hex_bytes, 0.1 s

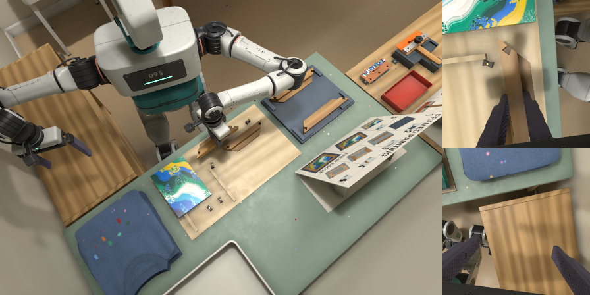R -566 821 301, 0 100 0, -96 0 -29, 128. L -68 941 411, 0 100 0, -63 0 78, 25. Base. Camera 1027, -5 93 37, 100 5 0

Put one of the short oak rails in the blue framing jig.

8008008008008008000006BF7B97D47F580371FFFA800800800
